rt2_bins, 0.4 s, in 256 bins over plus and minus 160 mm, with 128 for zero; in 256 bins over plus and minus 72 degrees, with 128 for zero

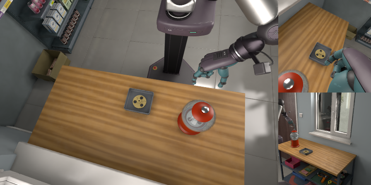R 481 151 417, 26 9 -96, -1 -100 -9, 50, tips 15 3 124, 15 91 125, 6 44 74, -10 40 66, -21 39 59. Base. Camera 735 27 939, -31 -20 -93, -23 96 -14

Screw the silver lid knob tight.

1 128 128 128 128 128 128 123 128 128 128 128 128 128 128 128 128 128 128 128 128 128 128 128 128 128
